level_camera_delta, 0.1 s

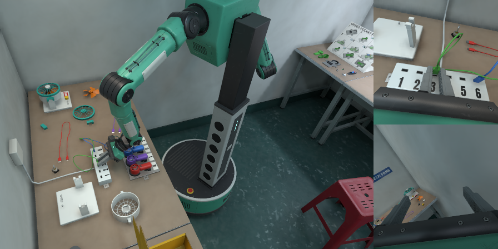R 199 779 1724, -99 7 11, 13 30 94, 110. L -323 1061 810, -75 57 -35, -42 1 91, 14. Base. Camera 1126, 7 69 72, 100 -9 0

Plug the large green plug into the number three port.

R500500500500500500500 L500507500500500500486 B500500500
